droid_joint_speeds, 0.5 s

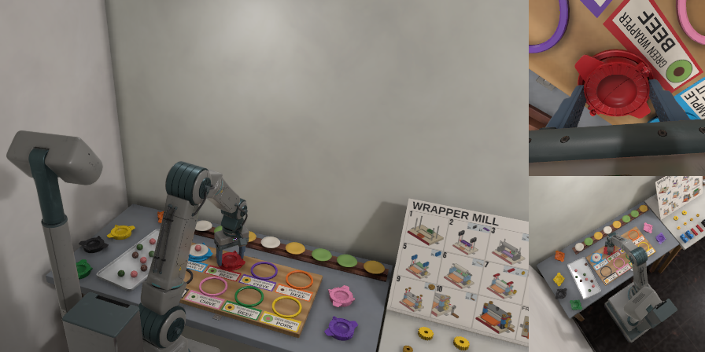R joints 12 17 9 119 4 41 -58, 492 -17 39, 7 8 -99, -77 63 0, 75. Torso joints 481. Base. Camera -743 -559 1071, 84 29 -46, 34 -94 3

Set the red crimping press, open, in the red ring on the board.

[0.00, 0.00, 0.00, 0.00, 0.00, 0.00, 0.00, 0.20, 0.000, 0.000, 0.000, 0.000]
